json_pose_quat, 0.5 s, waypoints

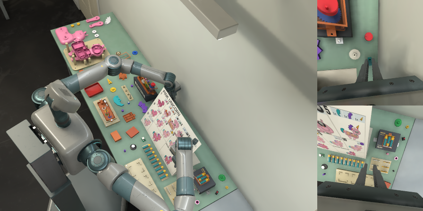R 391 -449 967, 0 0 -100, -20 -98 0, 22. L 753 -58 826, 17 -4 -98, 98 -13 17, 13. Base. Camera -164 -797 2421, 42 40 -81, 72 -69 4
{"right": {"position": [0.391, -0.449, 0.967], "rotation": [0.002, -0.995, 0.100, 0.001], "gripper": 0.022}, "left": {"position": [0.753, -0.058, 0.826], "rotation": [0.071, 0.751, 0.655, 0.050], "gripper": 0.013}, "base": [0.000, 0.000, 0.000]}

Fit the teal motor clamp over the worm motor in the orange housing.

{"right": {"position": [0.391, -0.449, 0.968]}, "left": {"position": [0.752, -0.057, 0.953], "rotation": [0.071, 0.749, 0.657, 0.048], "gripper": 0.000}}
